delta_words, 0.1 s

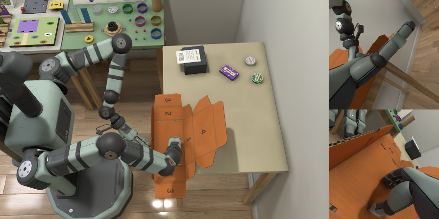R -29 1341 503, 9 100 0, 6 -1 100, 55, tips 12 6 104, 17 73 105, 3 73 105, -10 74 102. L -211 1346 538, 22 96 -18, -76 29 58, 81, tips 103 -20 36, 23 -120 82, 3 -132 82, -12 -124 79. Base. Camera 2155, -5 88 47, 100 5 0

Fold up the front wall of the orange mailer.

R left 3 down 11 near 1 tipnear 1 tipleft 1 open 1t501500501i502502501m500500500r500500500 L right 17 up 5 tipaway 2 ccw 5 tipleft 2i500500500m501502504r488500497 B500500500
